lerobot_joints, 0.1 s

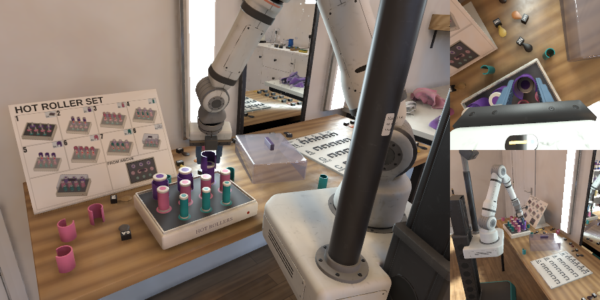R joints -52 21 131 -45 24 100, 373 300 123, 34 -3 -94, -11 -99 0, 44. Torso joints 489. Base. Camera -446 467 533, 88 -23 -41, -24 -97 3
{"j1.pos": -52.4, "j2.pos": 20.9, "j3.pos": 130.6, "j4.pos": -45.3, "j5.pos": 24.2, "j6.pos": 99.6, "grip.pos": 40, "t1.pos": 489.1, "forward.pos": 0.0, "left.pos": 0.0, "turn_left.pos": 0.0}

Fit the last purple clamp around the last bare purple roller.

{"j1.pos": -52.4, "j2.pos": 24.6, "j3.pos": 131.2, "j4.pos": -53.1, "j5.pos": 21.3, "j6.pos": 107.9, "grip.pos": 32, "t1.pos": 489.1, "forward.pos": 0.0, "left.pos": 0.0, "turn_left.pos": 0.0}
